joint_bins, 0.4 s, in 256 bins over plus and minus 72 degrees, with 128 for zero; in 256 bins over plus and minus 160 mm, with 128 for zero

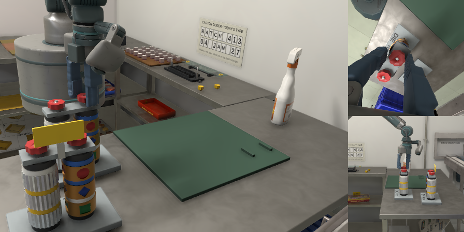R joints 34 43 85 0 52 58, 549 -355 194, 0 0 -100, 100 -5 0, 45. Torso joints 249. Camera 1083 -844 477, -48 78 -41, 83 55 7

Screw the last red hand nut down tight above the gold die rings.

126 124 135 127 124 41 126 128
